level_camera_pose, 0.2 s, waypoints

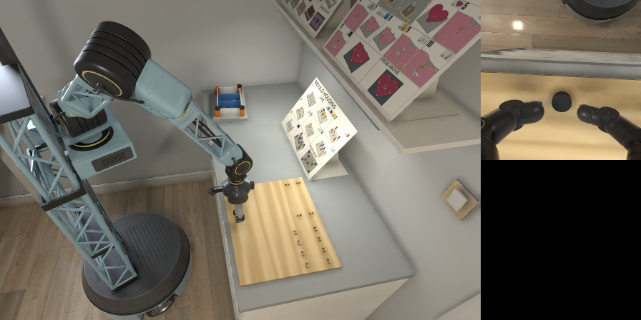R -6 929 639, 0 100 0, -18 0 98, 40, tips 0 -33 158, 30 125 157, 0 30 160, -30 124 157. Camera 966, 1 71 70, 100 -1 0
R498732410500600500482500598040t500500500i500500500m500500500r500500500

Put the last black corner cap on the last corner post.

R499736410500600500481500598040i500499501
